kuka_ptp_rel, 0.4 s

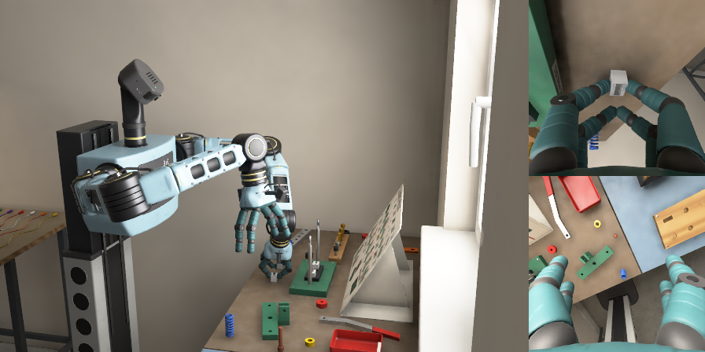R joints 106 45 -87 97 -87 100 -18, 513 -200 1062, 16 -6 -98, -34 -94 0, 112, tips 19 -66 131, 19 66 131, -19 66 131, -19 -66 131. L joints 90 25 -116 92 -86 91 -94, 407 173 808, -26 38 -89, -92 -37 11, 14, tips 19 16 130, 19 -14 131, -19 -7 128, -19 6 128. Torso joints 660. Base. Camera 987 -1453 1581, -34 90 -26, 94 34 -2

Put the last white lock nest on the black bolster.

L: PTP_REL {A1 5.06, A2 2.92, A3 2.51, A4 0.32, A5 2.22, A6 4.38, A7 -5.59}
L: GRIP(0.0)
L: SET_thumb({thumb_x 0.0, thumb_y -2.2, thumb_z -1.1})
L: SET_index({index_x 0.0, index_y 3.7, index_z -2.3})
L: SET_middle({middle_x 0.0, middle_y 2.4, middle_z -1.6})
L: SET_ring({ring_x 0.0, ring_y -3.0, ring_z -1.6})
